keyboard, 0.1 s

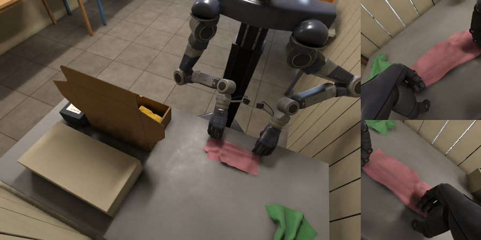R 223 838 526, 5 99 -11, -32 -9 -94, 25, tips 15 27 125, 21 66 125, 4 67 125, -13 68 122, -27 69 109. L 393 838 452, -12 99 -3, 47 9 88, 25, tips 15 -27 124, 21 -67 125, 4 -66 125, -12 -67 122, -28 -69 110. Base. Camera 1642, 3 81 59, 100 -4 0

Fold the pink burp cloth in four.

R> r10 s1 i1 q1 z17 thumb 0 -1 0 index 0 2 0 middle 0 2 0 ring 0 1 0 little 0 1 0 L> d2 r10 s3 l1 z14
